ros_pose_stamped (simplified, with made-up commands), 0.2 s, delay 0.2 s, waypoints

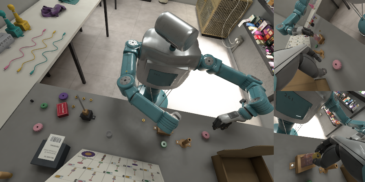R 535 51 115, 0 0 -100, -70 71 0, 19, tips 15 28 124, 25 62 125, 6 63 125. L 513 329 127, 30 7 -95, -17 99 2, 17, tips 15 -24 124, 15 -69 125, 7 -43 74. Base. Camera 840 -156 806, -57 0 -82, -16 98 10
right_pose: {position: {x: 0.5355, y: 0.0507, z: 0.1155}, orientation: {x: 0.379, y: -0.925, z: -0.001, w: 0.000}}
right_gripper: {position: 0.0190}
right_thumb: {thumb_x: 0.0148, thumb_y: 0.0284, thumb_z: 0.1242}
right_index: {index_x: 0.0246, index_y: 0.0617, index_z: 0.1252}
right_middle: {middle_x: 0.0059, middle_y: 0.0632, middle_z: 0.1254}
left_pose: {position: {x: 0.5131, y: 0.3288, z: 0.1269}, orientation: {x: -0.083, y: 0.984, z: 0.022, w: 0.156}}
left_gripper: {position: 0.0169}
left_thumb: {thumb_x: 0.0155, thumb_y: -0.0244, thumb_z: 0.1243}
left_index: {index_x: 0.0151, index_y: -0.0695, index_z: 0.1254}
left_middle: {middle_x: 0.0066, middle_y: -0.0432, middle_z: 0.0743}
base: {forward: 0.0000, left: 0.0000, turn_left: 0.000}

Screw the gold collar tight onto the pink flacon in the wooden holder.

right_pose: {position: {x: 0.5355, y: 0.0507, z: 0.1115}, orientation: {x: 0.379, y: -0.925, z: -0.001, w: -0.001}}
right_gripper: {position: 0.0047}
right_thumb: {thumb_x: 0.0168, thumb_y: 0.0464, thumb_z: 0.1182}
right_index: {index_x: 0.0222, index_y: 0.0517, index_z: 0.1217}
right_middle: {middle_x: 0.0059, middle_y: 0.0542, middle_z: 0.1214}
left_pose: {position: {x: 0.5129, y: 0.3288, z: 0.1271}, orientation: {x: -0.083, y: 0.984, z: 0.022, w: 0.156}}
left_gripper: {position: 0.0173}
left_thumb: {thumb_x: 0.0157, thumb_y: -0.0244, thumb_z: 0.1243}
left_index: {index_x: 0.0155, index_y: -0.0693, index_z: 0.1252}
left_middle: {middle_x: 0.0066, middle_y: -0.0433, middle_z: 0.0741}
base: {forward: -0.0001, left: 0.0001, turn_left: 0.000}
